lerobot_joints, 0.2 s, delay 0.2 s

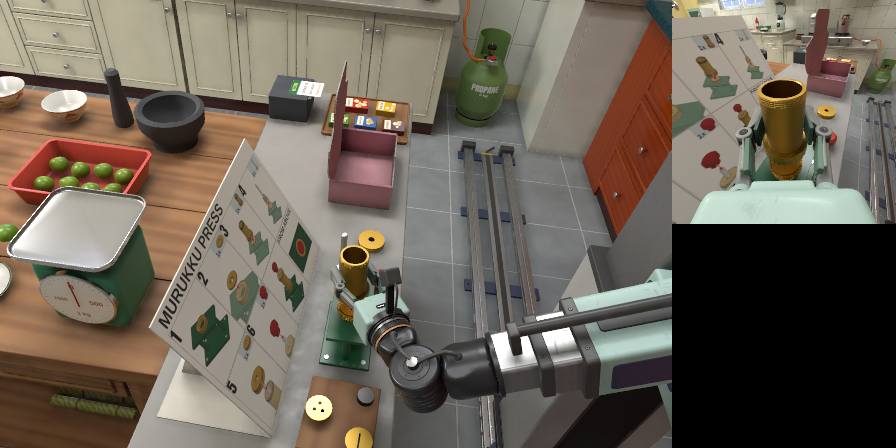R joints 80 69 29 29 -89 -69 -70, -61 -586 165, -86 -49 -14, -49 87 0, 46. Torso joints 694. Base. Camera 506 -571 826, -71 -6 -70, -14 99 5
{"j1.pos": 79.8, "j2.pos": 68.8, "j3.pos": 29.0, "j4.pos": 29.0, "j5.pos": -89.3, "j6.pos": -69.1, "j7.pos": -70.1, "grip.pos": 48, "t1.pos": 694.3, "forward.pos": 0.0, "left.pos": 0.0, "turn_left.pos": 0.0}

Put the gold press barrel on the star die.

{"j1.pos": 78.5, "j2.pos": 66.4, "j3.pos": 30.5, "j4.pos": 30.5, "j5.pos": -92.2, "j6.pos": -70.8, "j7.pos": -66.7, "grip.pos": 37, "t1.pos": 694.5, "forward.pos": -0.1, "left.pos": 0.0, "turn_left.pos": 0.0}
